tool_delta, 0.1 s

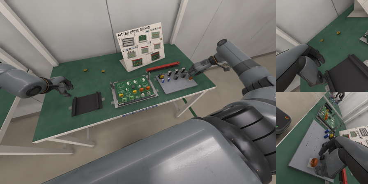R 428 525 511, -5 98 17, -99 -3 -11, 19, tips 17 22 123, 26 71 125, 6 44 75, -13 40 67. L -387 428 291, 0 100 0, 31 1 -95, 35, tips 17 -21 124, 26 -72 125, 6 -72 125, -13 -40 66. Base. Head -21 56. Camera 578, 0 83 56, 100 0 0

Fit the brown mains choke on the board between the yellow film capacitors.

R502498515500500500501t500500500i500500500m500500500r500500500 L500500500t500499500i500501500m500501500r500500500 B500500500 E500500
